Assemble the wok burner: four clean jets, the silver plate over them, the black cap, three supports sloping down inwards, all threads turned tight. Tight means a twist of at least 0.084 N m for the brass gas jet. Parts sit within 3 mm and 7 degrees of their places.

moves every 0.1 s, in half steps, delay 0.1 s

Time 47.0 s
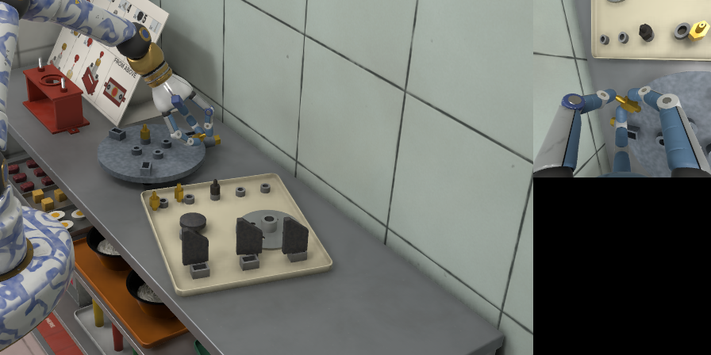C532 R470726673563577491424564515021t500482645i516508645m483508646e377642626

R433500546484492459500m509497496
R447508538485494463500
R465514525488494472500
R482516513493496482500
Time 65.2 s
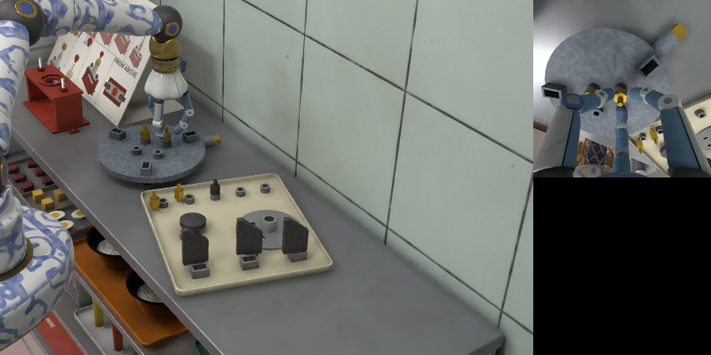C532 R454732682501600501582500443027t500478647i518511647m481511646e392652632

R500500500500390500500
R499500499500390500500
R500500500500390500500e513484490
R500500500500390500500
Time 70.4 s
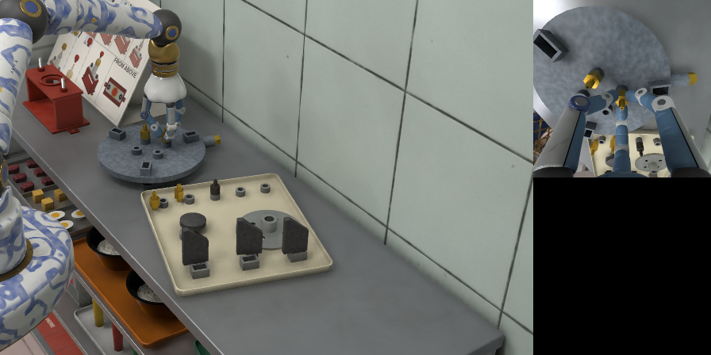C532 R454734683500600501594500466012t500486647i512507646m487507646e392651632

R507500498499610499500
R506498500499610499500
R507498498500612500500
R507500498500612500500e492522509
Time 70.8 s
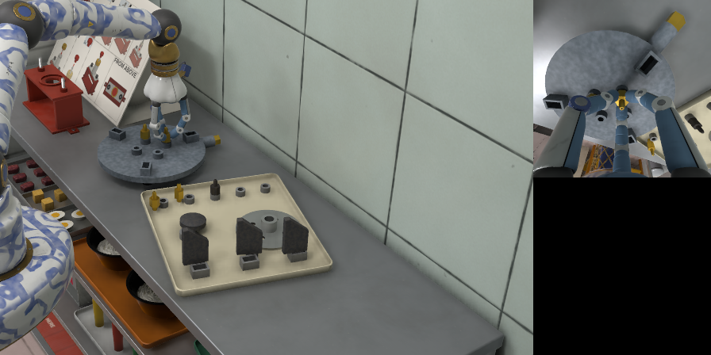C532 R454734683500600501540501408012t500486647i511507646m487507646e390655634

R507498498500610500500
R507498498500610500500t500522487i476484482
R507498498500612500500t500517491i481487487m519489488
R507498498500612500500t500506498i493495497m507496497e493520507
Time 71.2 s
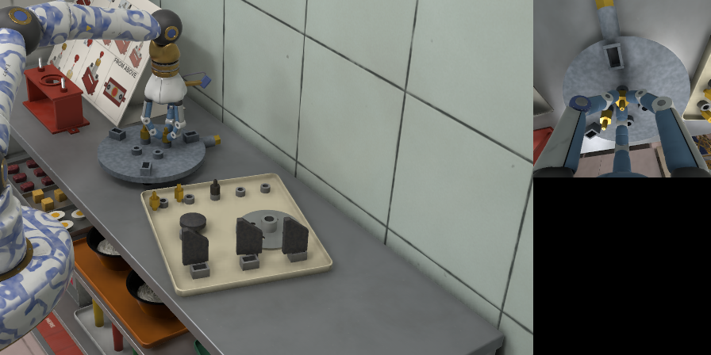C532 R454734683500600501462501408013t500487646i511508646m486508646e388659635

R506498500500602500500t500499500i501500500m500499500
R504498499500562500500t500498500m499500500
R504498499500516500500t500497500i501499499m499499499
R504496499499484499500t500497500i502500499m499499499
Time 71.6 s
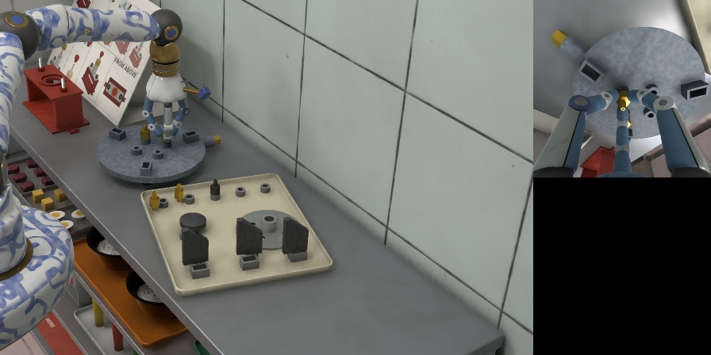C532 R454734682501600501424501435018t500485647i513509647m483510647e387661636

R501492499499464499500t500494500i505502499m497500499
R500492500500438500500i506502500m497501499
R500494500500414500500t500496500i504501500m497502499e504490496
R501496499500400500500m499501500
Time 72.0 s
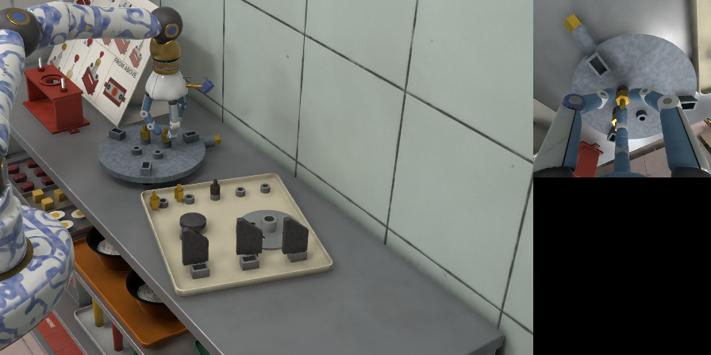C532 R454732683501600501458501409027t500479647i518511646m480511646e388659635

R499498499499396499500m501500500
R499498499500396500500
R499500499500398500500e506486494
R500500500500396500500
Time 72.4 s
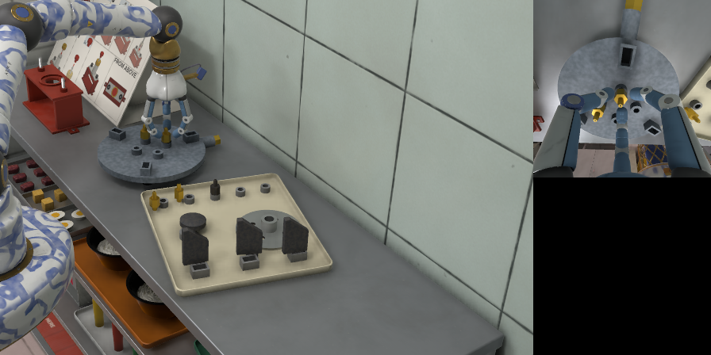C532 R454732682501600501523501403027t500479647i518511646m481511646e389656634

R500500500500396500500
R500500500500398500500
R500500500501396499500e507484493
R500500500501396499500
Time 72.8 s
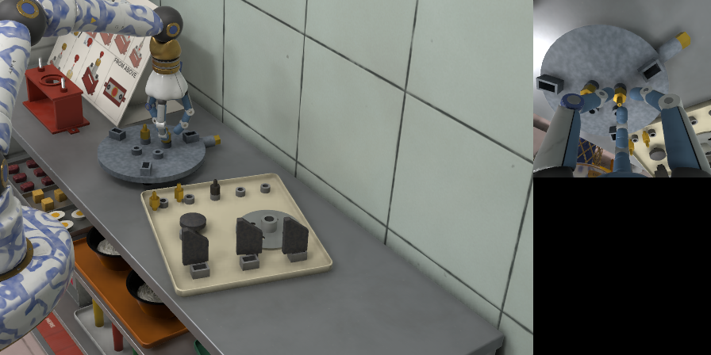C532 R454732682501600501583500445027t500479647i518511646m481511646e392652632

R499498499500396500500
R500498500499396499500
R500500500500396500500e513488493
R497500500500396500500
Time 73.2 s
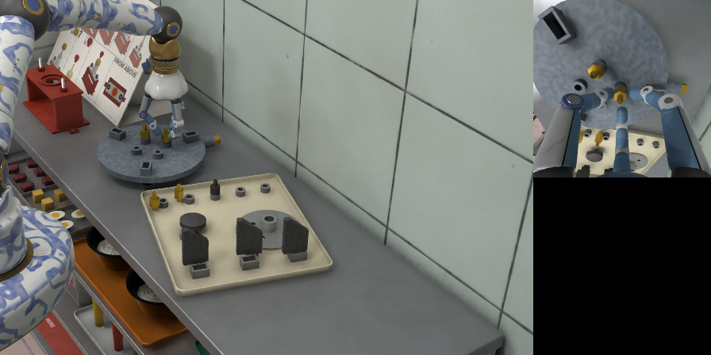C532 R454732682501600501596499527027t500479647i518511646m481511646e395648630

R500500500500396500500
R501498499500396500500
R500500500500396500500e514488491
R499500499500396500500
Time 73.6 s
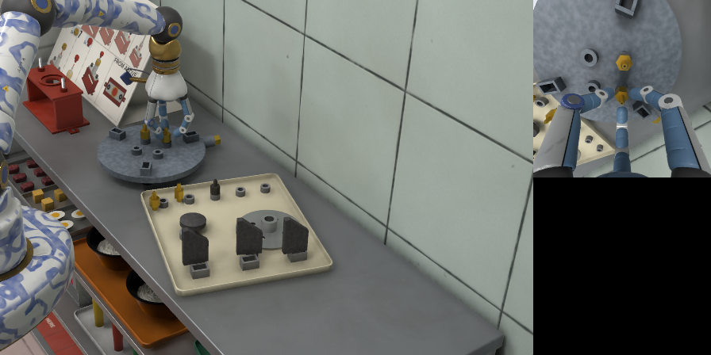C532 R455732682501600501551499586027t500479647i518511646m481511646e398645628

R497500500499396499500
R500498500500396500500
R500500500500396500500
R500500500500396500500e515490490
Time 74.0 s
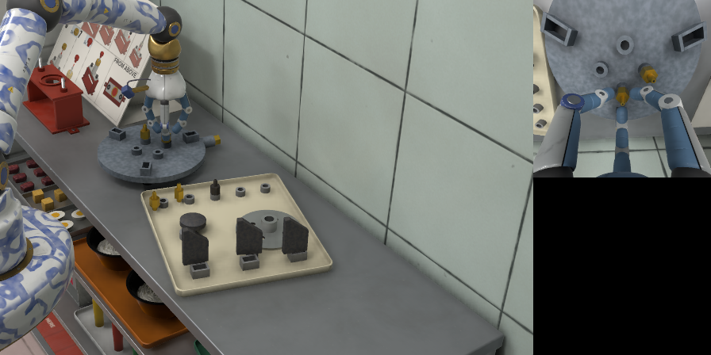C532 R454732682501600501487499599027t500479647i518511646m481511646e401643626

R500498500500398500500
R497500500500398500500
R500502500500404500500t500503500i498499501m501499501
R500506500500426500500t500505500i496498501m503498501
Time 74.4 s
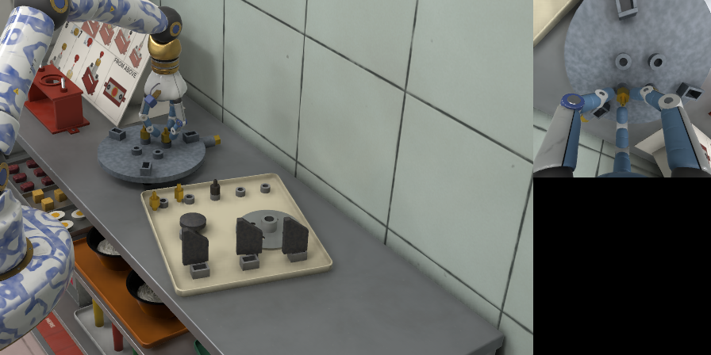C532 R454732682501600501418500557027t500479647i518511646m481511646e406640623

R500508500501450499500t500505500i496498500m504498500e504500499
R499508499500470500500t500505500i495497500m505498500
R499504499500484500500t500505500i495497500m505497500
Rt500501500i495497500m505497500
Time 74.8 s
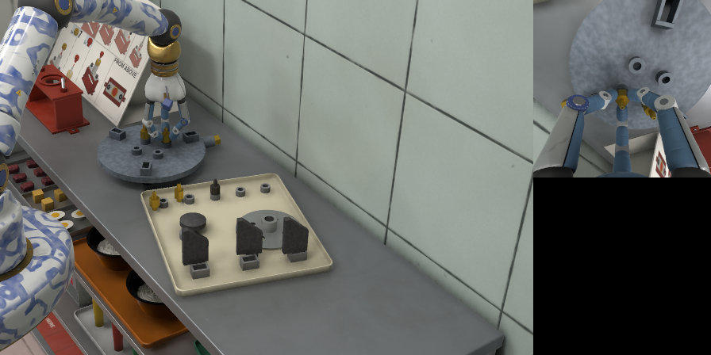C532 R454734682501600501406501534016t500485647i514509648m486508647e407640623

Rt500501499i498498499m501499499
R500502500500500500500t500509496i488492493m511494494
Rt500518491i479487486m520489487
R500500500500504500500t500523487i473484480m526485481
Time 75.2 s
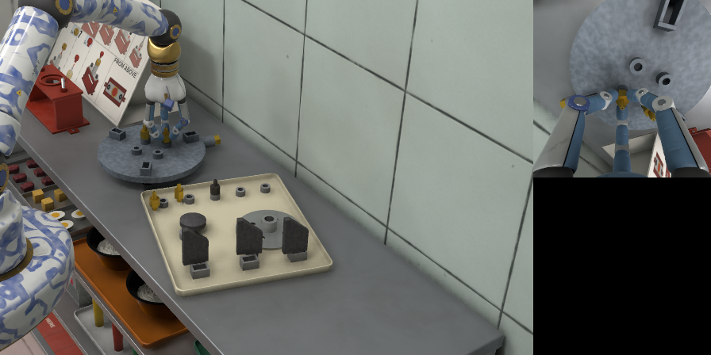C532 R454734682501600501406501533013t500486647i512508647m487507647e407640623

R500500500500528500500t500519489i476485483m523487484
R500500500500556500500t500515492i481488487m518489488
R501500501500582500500
R501500501500600500500t500516491i478486485m521488486
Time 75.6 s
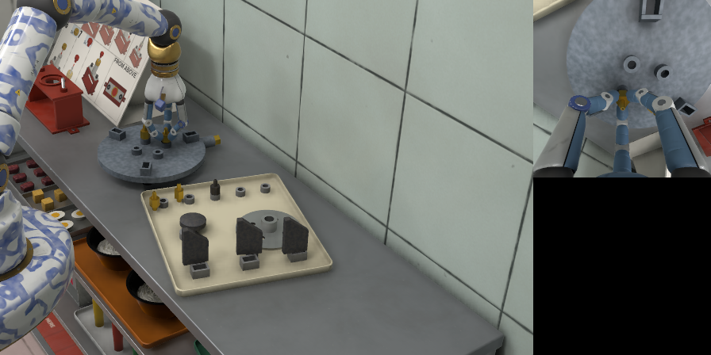C532 R454734682501600501424500564013t500487646i513508647m487508646e405641624

R503500500500610500500t500519490i476485483m523487485e476512513
R503500500500610500500t500521488i473484480m525485482
R503500500500610500500
R503500500500610500500e480514512
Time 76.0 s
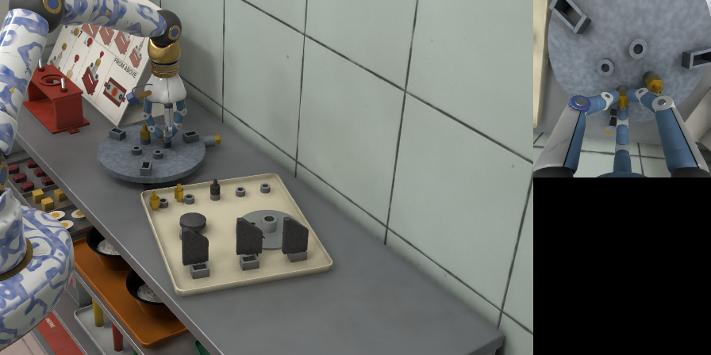C532 R454734682501600501493499600012t500487646i513507647m488508646e401644627

R503500500500610500500
R504500501500610500500
R504500501501610499500e479518513
R504498501501610499500
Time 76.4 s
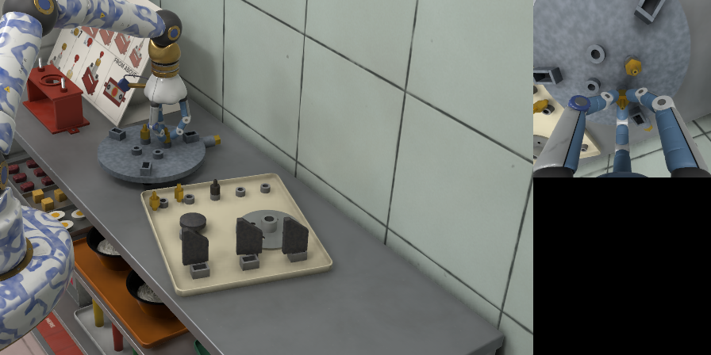C532 R454734682501600501566499575012t500486646i513507647m488507646e397647629

R504498501500612500500m523486483
R506500500500610500500e483520512
R506498500500610500500
R506498500500610500500
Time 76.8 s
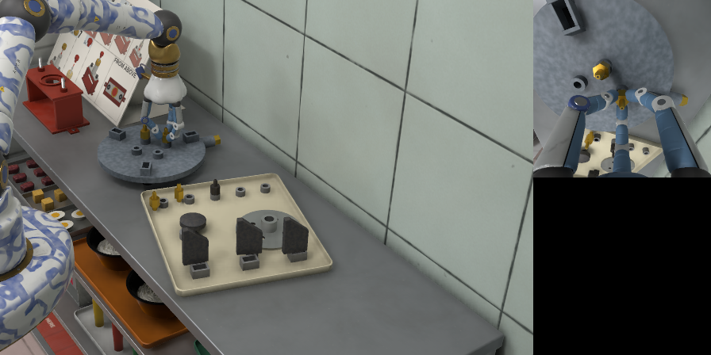C532 R454734682500600501599500514012t500486647i513507647m488507646e394650631

R506498500501610499500
R506498500501610499500e485520510
R506498500500610500500
R506498500500610500500
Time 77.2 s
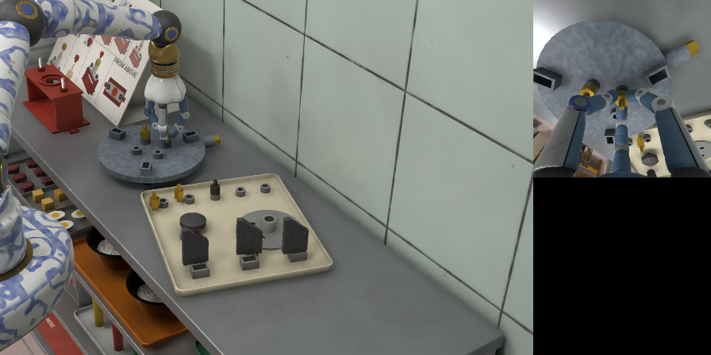C532 R454734683500600501572501431012t500486647i512507647m487507646e391654633

R507498498500610500500
R507498498500610500500e489522509
R507498498500610500500
R507498498499610499500
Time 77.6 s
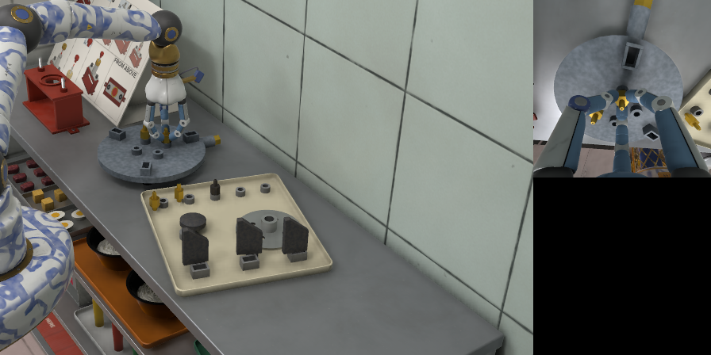C532 R453734683500600501501501400012t500486646i513505647m489509646e388658635

R508498500499612499500i472488481m522483483
R501500499500492500500i469491481m518480484e500498500
Ri466494480m514476485
hold
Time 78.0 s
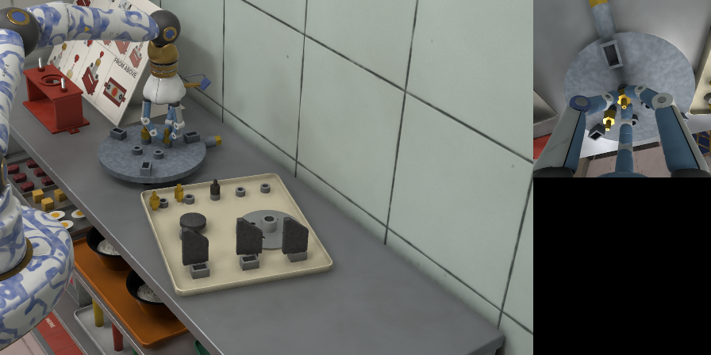C532 R453735683500600501482501402013t500487646i516504647m493511645e388659635

R501500499500498500500
hold
Rt501518490i471493483m514480487
R501498499t500508496i487497494m507492495
Rt500499500i500500501m500501500
Rt500499500i501501500m499501500
Rt500499500i501501500m499500500
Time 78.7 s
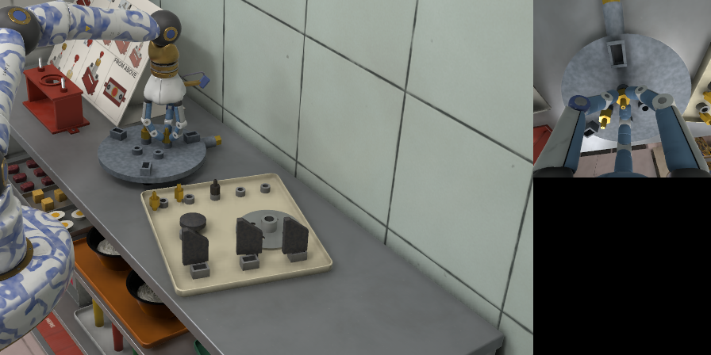C532 R453734683500600501485501401016t500485647i517504648m491512646e388658635

Rt500499499i501502499m498500499
Rt500496499i503503499m496501499
Rt500494499i503505499m493501500
Rt500495500i501504500m493500501
Rm495499501
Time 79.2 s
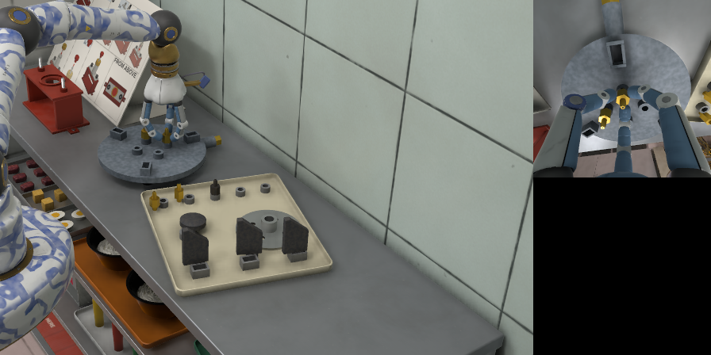C532 R453734682500600501485501401025t500480646i520508646m485513645e388658635

R500488500t500500501i499502500
R500472500t500499501i500502500m498500501
R500462497500494500500t500499500
R501460493500484500500
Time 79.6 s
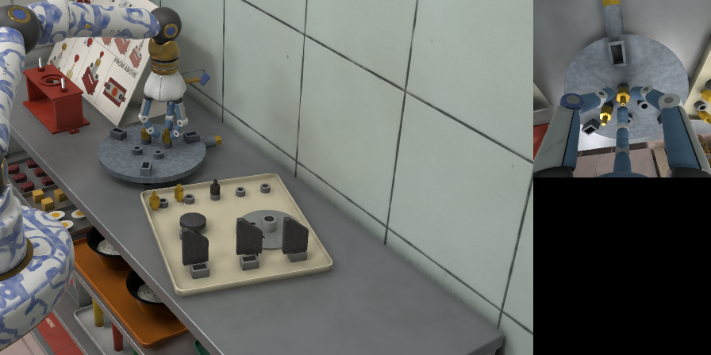C532 R453731682500600501485501401028t500478647i519511647m481512647e388656634

R504466482500462500500m499500500
R508476466500436500500e497470486
R511484452500414500500
R515490439499400499500
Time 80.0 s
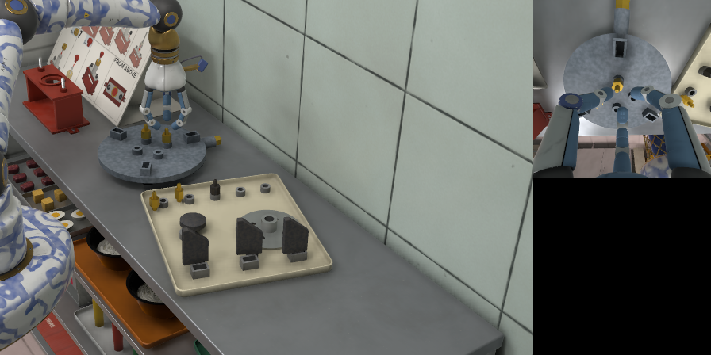C532 R455724677500600501520501402030t500477646i520511647m481512647e388649631

R517496430499394499500
R519502429500392500500e508452472
R517506428500392500500e512456470
R517510428499392499500e518456467
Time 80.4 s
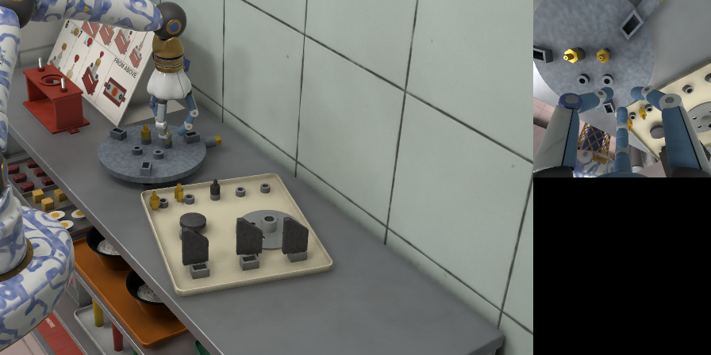C532 R458724663500600502583501444030t500477646i520512647m480512647e390638624

R516514429499392499500e523456464
R517516430499390499500e529458464
R516518435500392500500e533464466
R513520443500392500500
